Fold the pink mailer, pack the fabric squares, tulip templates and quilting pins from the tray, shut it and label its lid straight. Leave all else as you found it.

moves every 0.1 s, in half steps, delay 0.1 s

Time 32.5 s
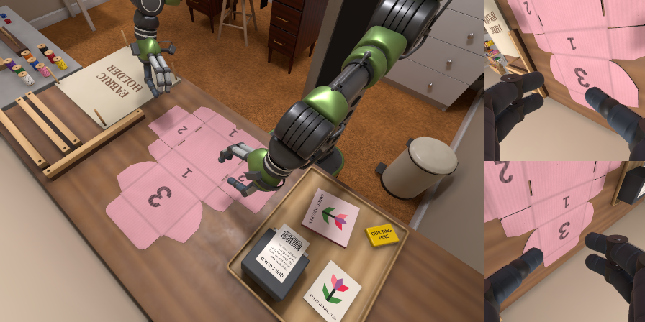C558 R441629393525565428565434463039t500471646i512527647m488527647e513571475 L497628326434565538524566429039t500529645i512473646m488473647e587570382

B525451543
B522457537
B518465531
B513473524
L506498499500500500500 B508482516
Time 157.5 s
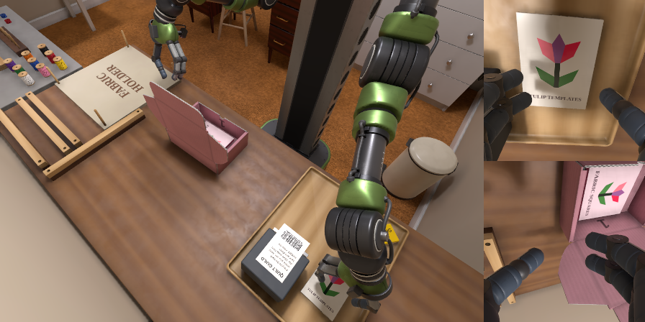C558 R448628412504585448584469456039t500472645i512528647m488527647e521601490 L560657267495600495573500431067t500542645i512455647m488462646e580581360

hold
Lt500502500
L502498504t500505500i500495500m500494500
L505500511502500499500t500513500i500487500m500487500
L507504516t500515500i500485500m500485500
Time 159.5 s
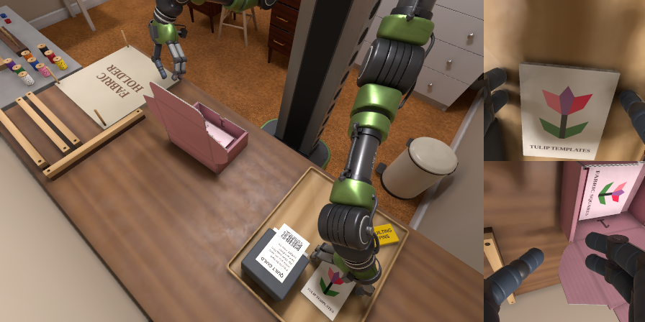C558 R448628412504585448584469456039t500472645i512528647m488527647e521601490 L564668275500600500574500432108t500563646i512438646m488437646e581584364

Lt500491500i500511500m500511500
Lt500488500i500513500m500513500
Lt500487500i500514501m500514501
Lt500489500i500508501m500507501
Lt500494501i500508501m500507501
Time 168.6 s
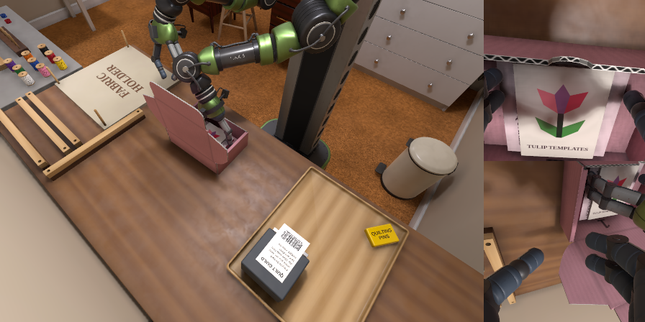C558 R448628412504585448584469456039t500472645i512528647m488527647e521601490 L482665385500600500579500439114t500566645i512435646m488435646e550586408

L506412499500516520500t500495500i500506500m500505500
L513382494497522528500t500487500i500513500m500513500
L527382486496524530500t500487500i500513500m500513500
L553410461493516523500t500487500i500513500m500513500
L577444437492508512500t500487500i500513500m500513500
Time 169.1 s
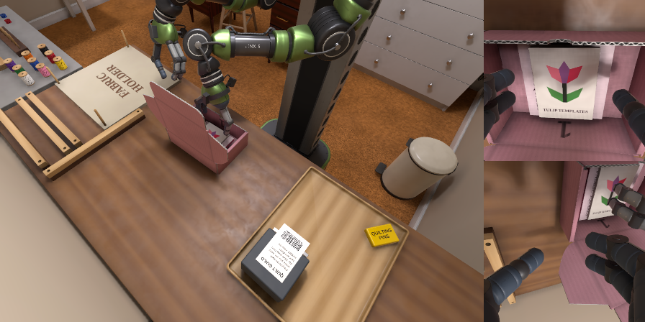C558 R448628412504585448584469456039t500472645i512528647m488527647e521601490 L483648383486599499571509430090t500554645i512447646m488447646e562593409

L596472417494498501500t500487500i500513500m500513500
L605486406496494495500t500497500i500503500m500502500
L608492405496490491500t500493500i500506500m500505500
L608492405495488489500t500498500i500501500m500501500
L608492405496488486500t500494500i500505500m500505500
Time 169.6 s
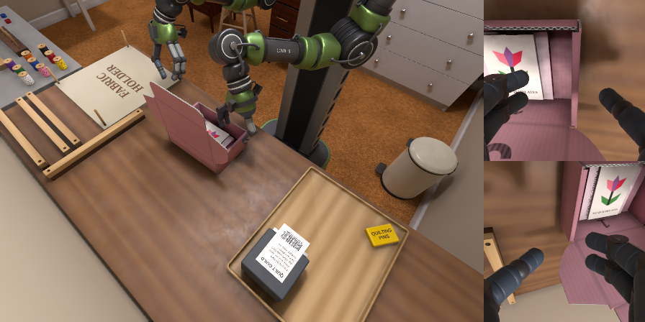C558 R448628412504585448584469456039t500472645i512528647m488527647e521601490 L501643367486599496572508431064t500541645i512460646m488459646e577598408

L609492407498488486500t500499500i500501500m500503500
L609494407501490487500t500496500i500503500m500503500
L610494408501494488500t500501500i500500501m500501500
L613496411500502491500
L618498416499512494500i500499500
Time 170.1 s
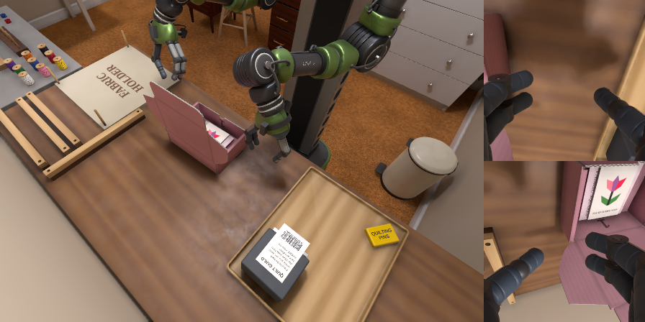C558 R448628412504585448584469456039t500472645i512528647m488527647e521601490 L523642348494600495577501436058t500538645i512462647m488462646e585600406

L619500420500522496500
L623500422500530496500
L621500423501534497500
L624502424501536497500
L624502424498536496500
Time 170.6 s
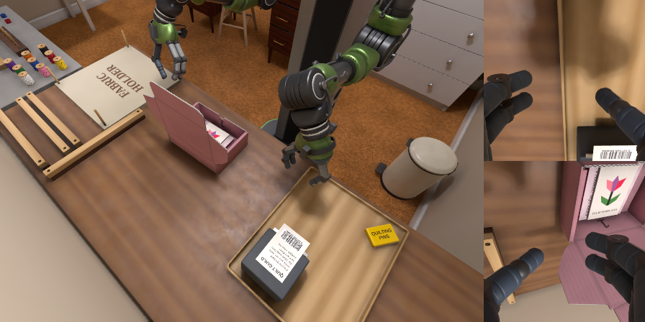C558 R448628412504585448584469456039t500472645i512528647m488527647e521601490 L546642332496600498565501424060t500539645i512462646m488462646e594601408

L624502424498536496500
L623502427498536496500
L622500425498536496500
L622500425500536496500
L624502424500536496500
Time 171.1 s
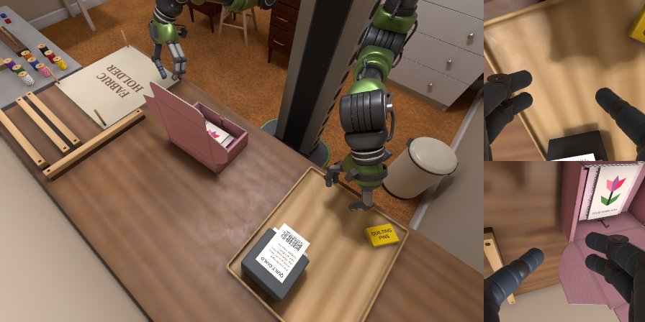C558 R448628412504585448584469456039t500472645i512528647m488527647e521601490 L570643317498600499544500410060t500539645i512462646m488462646e599601411

L624502424501536497500
L621506428499536498500
L601528441499530498500
L577548456498522496500
L546548475
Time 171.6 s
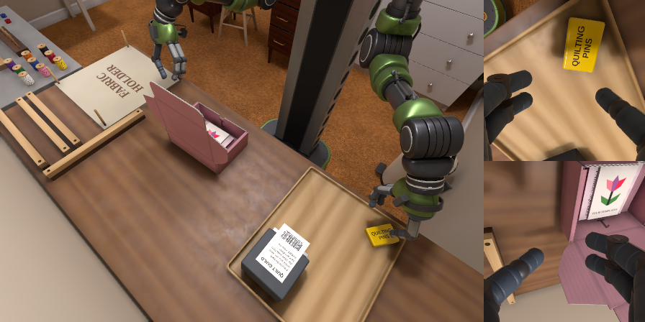C558 R448628412504585448584469456039t500472645i512528647m488527647e521601490 L593645303499600500522501403060t500539645i512462646m488462646e600601405

L522530490499506498500
L507510497
hold
hold
hold
hold
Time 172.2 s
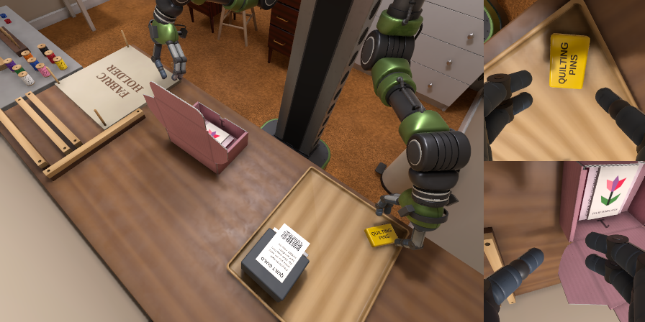C558 R448628412504585448584469456039t500472645i512528647m488527647e521601490 L597650300500600500518500402060t500539645i512462646m488462646e600601403

hold
L499498503
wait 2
L501530502
L501560502500498500500
L503580501
L502580499500496500500
L502568499
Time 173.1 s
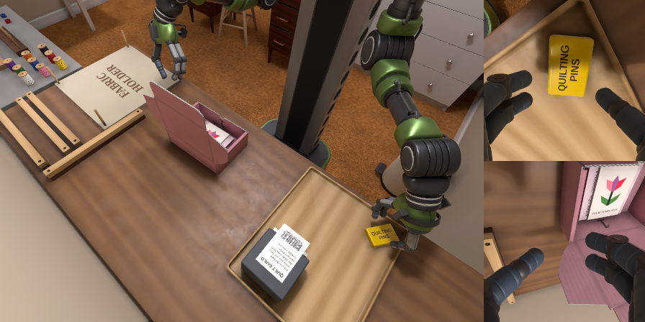C558 R448628412504585448584469456039t500472645i512528647m488527647e521601490 L597657300500600501519501402060t500539645i512462646m488462646e600601403

L501558502
L501538502498500501500
hold
hold
Lt500492500i500509500m500509500
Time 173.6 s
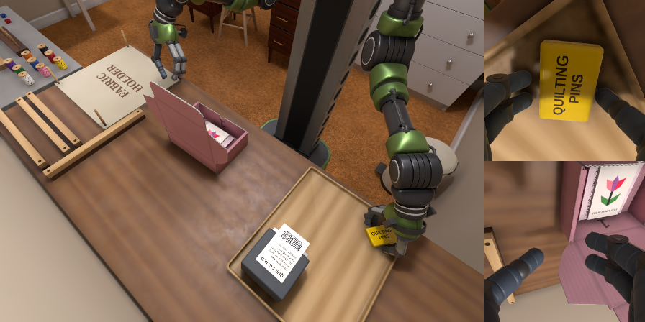C558 R448628412504585448584469456039t500472645i512528647m488527647e521601490 L597667300500600500520500402060t500539645i512461646m488462646e600600402

Lt500488500i500512500m500512500
hold
Lt500498500i500502500m500501500
Lt500496499i500501500m500503500
Lt500492498i500504499m500506499
L501498506
L501482506t500491498i500506499m500508499
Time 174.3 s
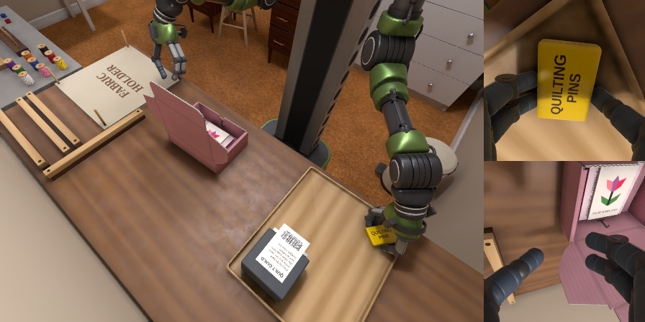C558 R448628412504585448584469456039t500472645i512528647m488527647e521601490 L597667299500600500520500402046t500532645i512469646m488468646e600601402

L502458504
L501432502
L501430502
L502450504
L501474502
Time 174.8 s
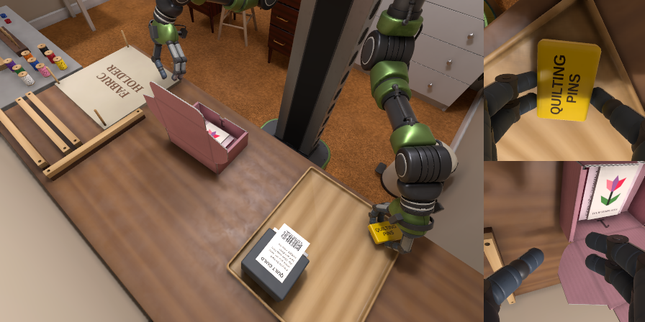C558 R448628412504585448584469456039t500472645i512528647m488527647e521601490 L597660300500600500520500402046t500531645i512469646m488469646e600601403

hold
L500496500
hold
L501490502
L499456503
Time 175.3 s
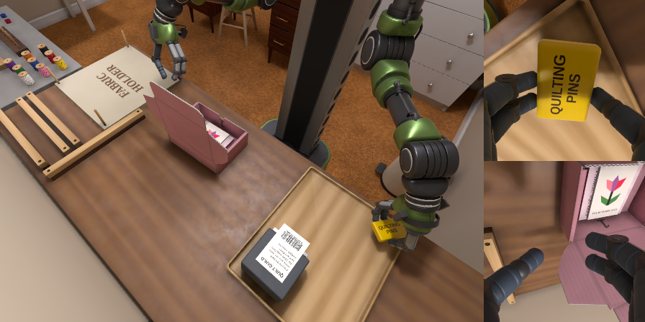C558 R448628412504585448584469456039t500472645i512528647m488527647e521601490 L597657300500600500520500402046t500531645i512469646m488469646e600601403

L493420508500498500500
L472410519500492500500
L446424536500484500500
L417454553500476500500
L396476567500468500500
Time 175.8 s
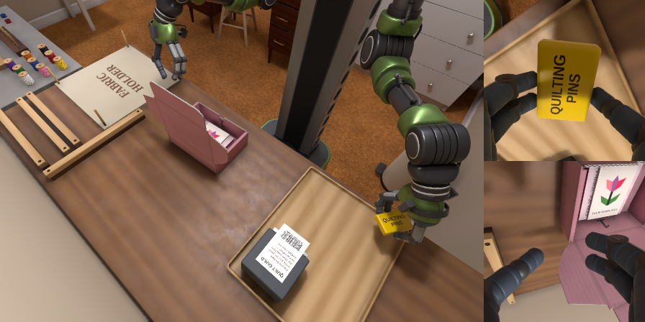C558 R448628412504585448584469456039t500472645i512528647m488527647e521601490 L594645302500600500523500403046t500531645i512469646m488469646e600601404

L384492573500466500500
L380496574500464500500
L380498574500464500500
L379498577500464500500
L379498577500464500500
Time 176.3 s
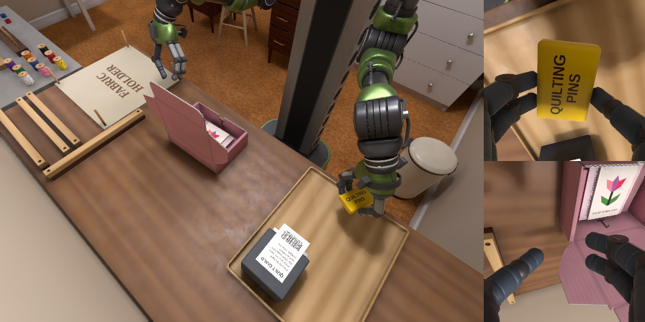C558 R448628412504585448584469456039t500472645i512528647m488527647e521601490 L572642315500600500544500410046t500531645i512469646m488469646e599601409

L379498577501464502500
L378500575501464502500
L378500575501464502500
L378498575503466501500
L381498576503468501500
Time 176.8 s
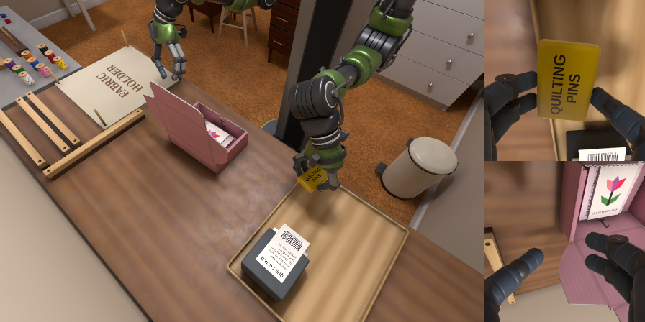C558 R448628412504585448584469456039t500472645i512528647m488527647e521601490 L548642330500600499565499424046t500531645i512469646m488469646e594601407

L382500578502474504500
L382500580499478507500
L383500581495486513500
L384500583493492519500
L387502584495496522500
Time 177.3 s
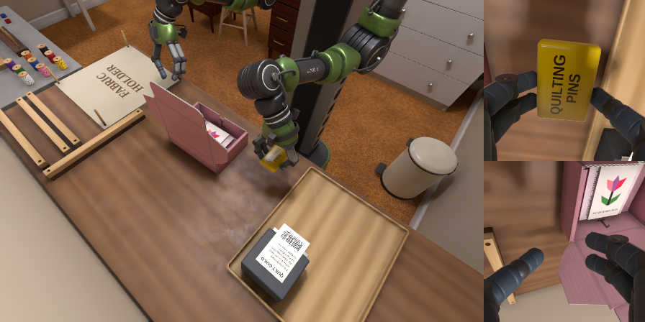C558 R448628412504585448584469456039t500472645i512528647m488527647e521601490 L524642345498600498578501437046t500531645i512469646m488469646e583599404

L388504586495500522500
L388504586497502519500
L387504584499502518500
L387502584502502514500
L389502583503500512500
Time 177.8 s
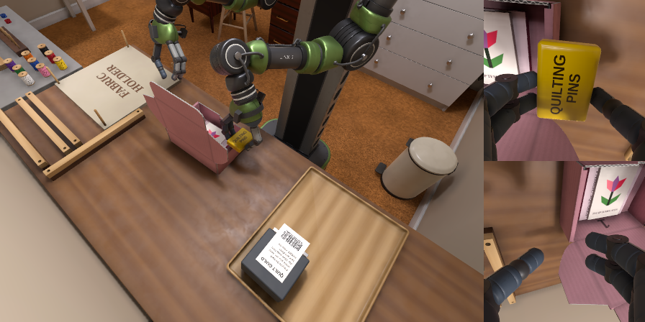C558 R448628412504585448584469456039t500472645i512528647m488527647e521601490 L500643361485599494577508437046t500531645i512469646m488469646e576597406

L388504582505500506500
L395510574506500499500
L416528551507500481500
L443548524508498465500
L469570503508496464500
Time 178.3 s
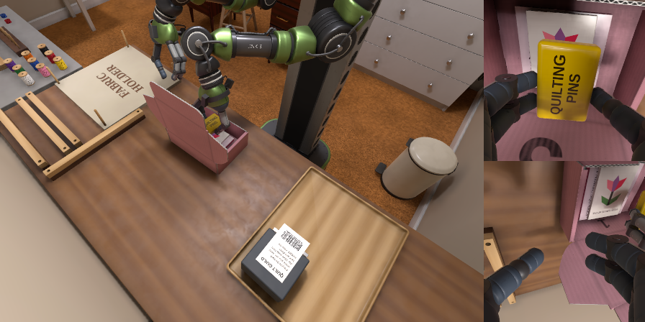C558 R448628412504585448584469456039t500472645i512528647m488527647e521601490 L479645376483598497577511438046t500531645i512469646m488469646e559591406

L485582496505498473500
L498578495
L504566498500500496500t500493499i500504500m500506499
L506542499t500498500i500502500m500502500
Lt500501500i500499500m500499500
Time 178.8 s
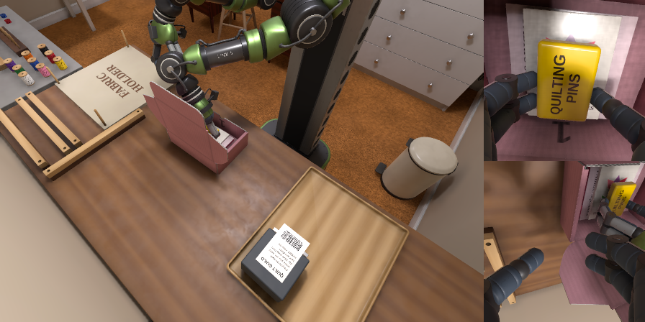C558 R448628412504585448584469456039t500472645i512528647m488527647e521601490 L474660377500600500579500439046t500531645i512468646m488469646e542579403

Lt500502500i500498500m500498500
Lt500503500i500497500m500497500
Lt500504500i500495500m500495500
Lt500506500i500492500m500492500
Lt500506500i500491500m500491500
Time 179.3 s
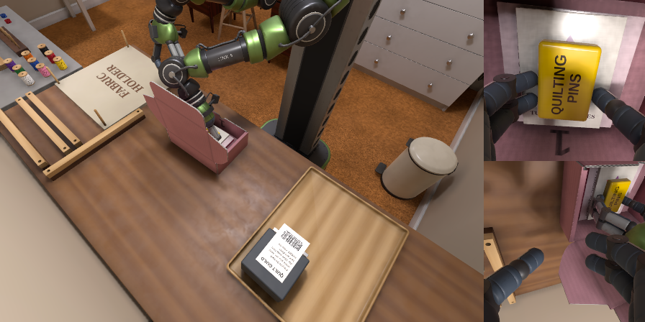C558 R448628412504585448584469456039t500472645i512528647m488527647e521601490 L474663377500600500579500439051t500535645i512467646m488467646e541579403

Lt500505500i500492500m500492500
Lt500504500i500494500m500494500
L503498501i500495501
L504482500i500497501m500497501
L503462501t500498501i500500501m500500501
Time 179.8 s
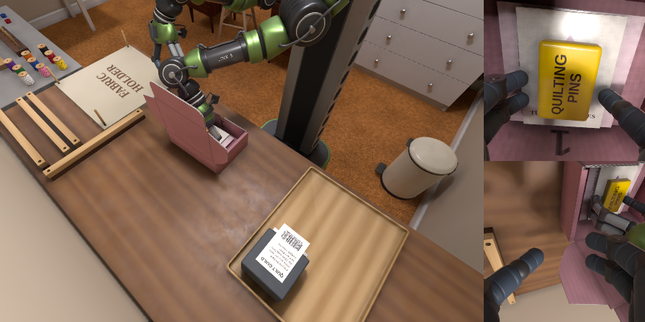C558 R448628412504585448584469456039t500472645i512528647m488527647e521601490 L474663376500600500579500439067t500542645i512458646m488458646e541579403

L503460501t500494500i500506500m500505500
Lt500490499i500509499m500509499
Lt500500499i500500499m500501500
Lt500504500i500499500m500499500
hold
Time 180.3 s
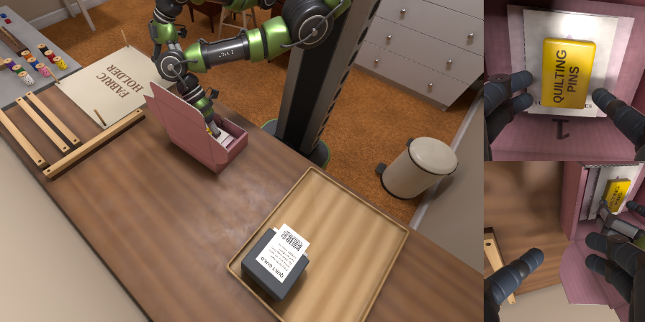C558 R448628412504585448584469456039t500472645i512528647m488527647e521601490 L474658377500600500579500439056t500535645i512462646m488463646e543580404

hold
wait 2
L504498498
L505498498
hold
hold
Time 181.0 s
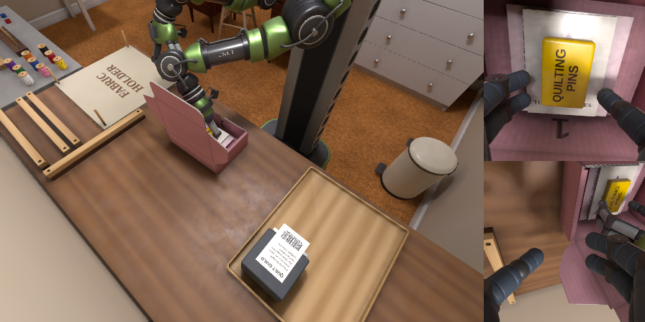C558 R448628412504585448584469456039t500472645i512528647m488527647e521601490 L475657376500600500579500439063t500540645i512460646m488460646e543580404

hold
L503498501
R503490501e497492499 L503490501e497490499
R503476501e497478499 L503476501e497476499
R503456501e497462497 L503458501e497458499
R502440499e497450497 L503440501e499448498
R502430499e496444495 L504430500e502444499
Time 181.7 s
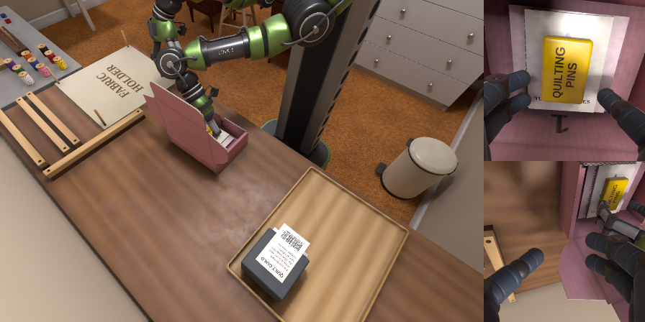C558 R448625412504585448584469456039t500472645i512528647m488527647e521599490 L475655376500600500579500439063t500540645i512460646m488460646e543578404

R504430498e496442495 L504430500e500442500
R504436500e497442497 L504436500e499440498
R504440500e499442498 L502442499e497440499
R503442501e499444498 L502442499e497440499
R503450501e500444500 L503448501e495440498
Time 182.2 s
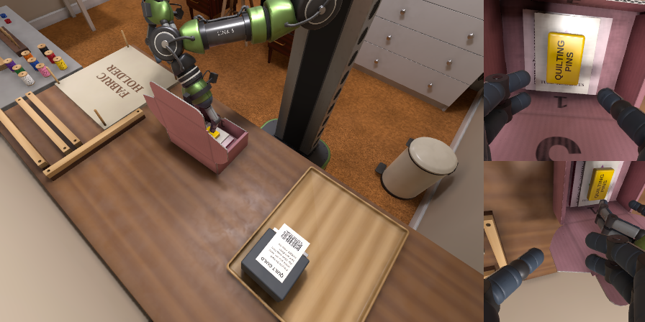C558 R448613412504585448584469456039t500472645i512528647m488527647e520587489 L475642376500600500579500439063t500540645i512460646m488460646e544567404

R503462501e503450501 L503462501e495444498
hold
hold
hold
hold
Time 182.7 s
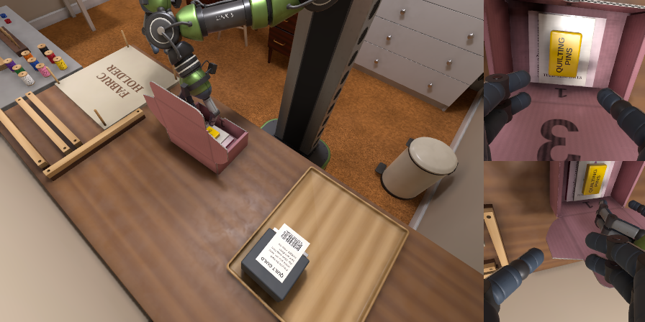C558 R448606412504585448584469456039t500472645i512528647m488527647e521579490 L475635376500600500579500439063t500540645i512460646m488460646e543558404

hold
L505498498 B500499500
L510498493 B500496500
L517498488 B500493500
L520498486 B500490500
L523498483 B499488500
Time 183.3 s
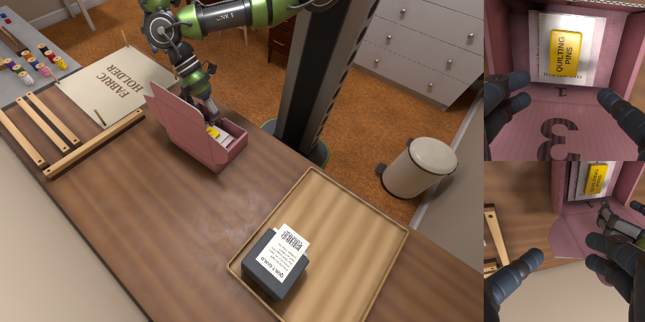C558 R447606413504585448584469456039t500472645i512528647m488527647e520579491 L475635376500600500579500439063t500540645i512460646m488460646e543559404

L528498479 B499486500
L531498477 B499485500
L535498475 B500484500
L534498474 B500485500
L534500474 B500486500
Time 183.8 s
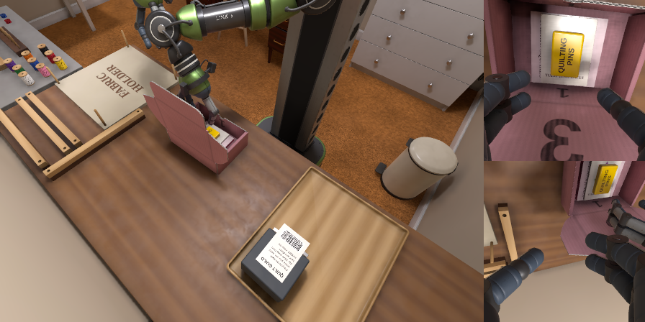C558 R441606418504585448584469456039t500472645i512528647m488527647e514579496 L474635377500600500579500439063t500540645i512460646m488460646e543562408

L531500473 B500487500
L529498478 B500488500
L525498482 B499490500
L518498487 B499493500
L514498492
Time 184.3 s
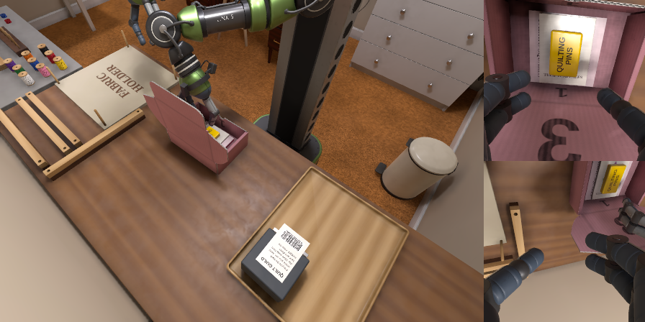C558 R436606422504585448584469456039t500472645i512528647m488527647e509579500 L475635376500600500579500439063t500540645i512460646m488460646e543565411

R504498500
hold
hold
hold
hold
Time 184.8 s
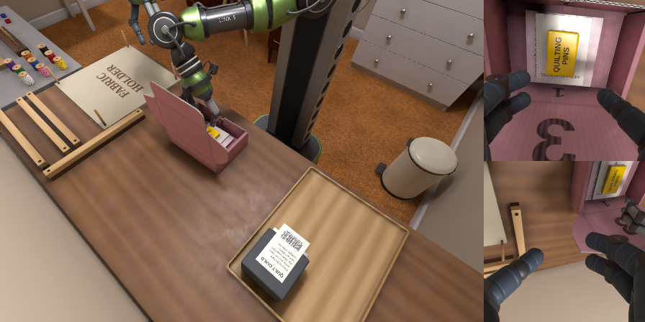C558 R436606422504585448584469456039t500472645i512528647m488527647e509579500 L476635375500600500579500439063t500540645i512460646m488460646e543566412

hold
R500504500493510490500i500498499m500499500 L515498489507488506500t500492500i500508500m500508500
R501510497486520480500t500504499i500495499m500496499 L529500476514476511500t500488500i500512500m500512500
R500514496481528472500t500503501i500497500m500497500 L540498462521466517500t500488500i500512500m500512500
R500514496478530466500t500503500i500497500m500497500 L543498459522464521500t500499500i500501500m500501500
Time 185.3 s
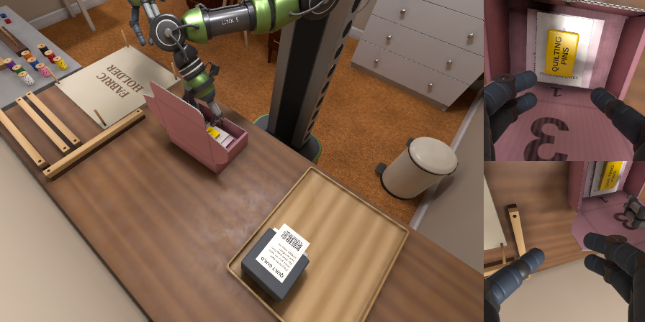C558 R436607422506583444580462453035t500473645i512525646m488525646e509579500 L477635374497600504583505445046t500532645i512468647m488468647e545567411

R501514497480532465500t500509498i500493499m500493499 L543496459524462524500t500494499i500505499m500505499
R499514498479532463500t500500501i500500501m500500501 L540494462522462525500t500499500i500501500m500501500
R499514498479532463500t500498501i500502501m500502501 L542494466520462526500t500493499i500506499m500506499
R499514498481530463500i500503500 L542492468520464526500t500498500i500502500m500502500
R500516496483530462500 L545492469520464526500t500497500i500503500m500503500
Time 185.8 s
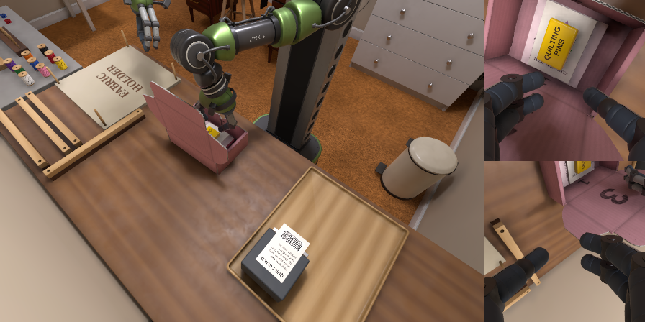C558 R436610421511572431556438445030t500476646i512524647m488524647e508579499 L485634366478596516592526470034t500526645i512474646m488474646e555570406

R499516494483528462500 L545492469522462525500t500492498i500507499m500507499
R499516492483528462500 L543494469522462525500t500499500i500501500m500501500
R498516490484528459500 L542494472523462522500t500503501i500499501m500499501
R498518490485528458500 L542494472523462522500
R499518487487526457500 L541494475525462522500
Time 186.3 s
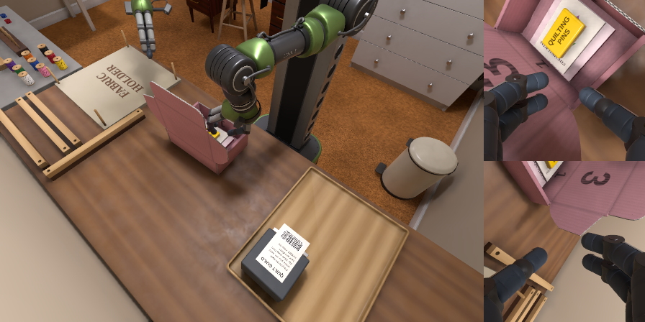C558 R435613419514559421526420445032t500475646i512524646m488524647e506579497 L493633360457588521590544499030t500524645i512476646m488476646e565574405

R498518486487526457500 L539494474525462522500
R497518484487524457500 L537496475526462519500
R496520482488524455500 L535496475526464519500
R494520483490522454500 L533498476528464518500
R495520480492520453500 L531500477530464517500
